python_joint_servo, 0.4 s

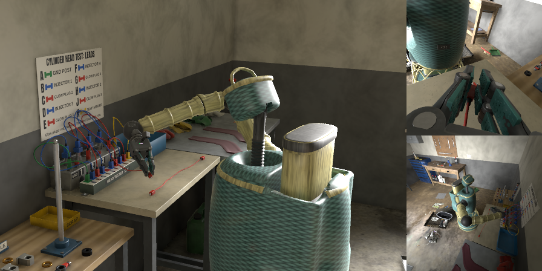R joints 127 36 56 107 1 -83 78, 534 -21 889, -76 48 -44, 55 83 -4, 13. Torso joints 319. Base. Camera -654 1433 1561, 52 -81 -27, -84 -55 2
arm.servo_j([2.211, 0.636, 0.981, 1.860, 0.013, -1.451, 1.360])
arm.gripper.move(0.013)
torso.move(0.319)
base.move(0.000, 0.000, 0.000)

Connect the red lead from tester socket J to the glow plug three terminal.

arm.servo_j([2.486, 0.572, 0.921, 1.787, -0.096, -1.482, 1.636])
arm.gripper.move(0.000)
